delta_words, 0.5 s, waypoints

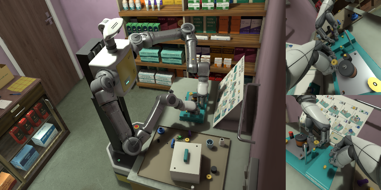R 125 1106 1058, 15 95 26, 98 -11 -15, 5, tips 17 40 134, 26 61 136, 6 62 135, -11 43 71. L 194 1119 1148, 0 100 0, 22 0 98, 20, tips 16 -34 133, 25 -70 135, 7 -70 135, -11 -43 70. Base. Camera 1168, -12 65 75, 98 18 0

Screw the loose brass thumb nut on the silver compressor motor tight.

R left 1 down 17 near 1 tipaway 1 tipleft 2 open 8t500498500i500500500m500514507r500500499 L right 2 near 2 cw 53 close 17t500491497i500504499m500506498r500500494 B500500500
